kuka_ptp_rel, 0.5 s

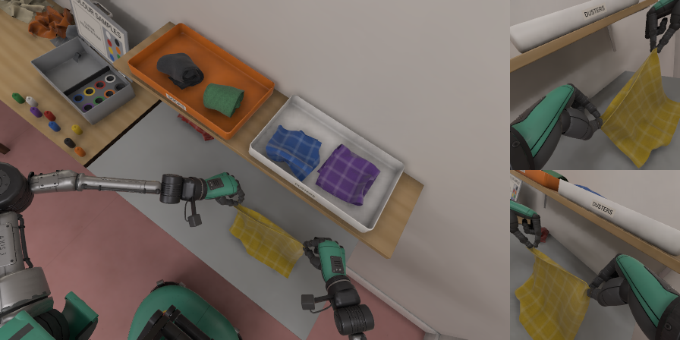R joints 61 62 -50 115 73 -44 25, 544 -123 218, 14 41 -90, 85 41 32, 0, tips 15 40 125, 17 51 125, 6 45 63, -10 43 56, -22 42 51. L joints 117 63 -122 116 63 -17 52, 540 114 177, 15 -40 -90, -86 39 -31, 0, tips 16 -40 123, 16 -55 124, 7 -45 63, -10 -43 56, -22 -42 51. Torso joints 221. Base. Camera 322 3 978, 38 15 -91, 58 -81 11

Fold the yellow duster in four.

R: PTP_REL {A1 -0.66, A2 -0.59, A3 -0.29, A4 -1.23, A5 -0.45, A6 1.58, A7 -1.30}
L: PTP_REL {A1 -1.88, A2 -0.77, A3 0.61, A4 -1.65, A5 -1.80, A6 1.85, A7 0.87}
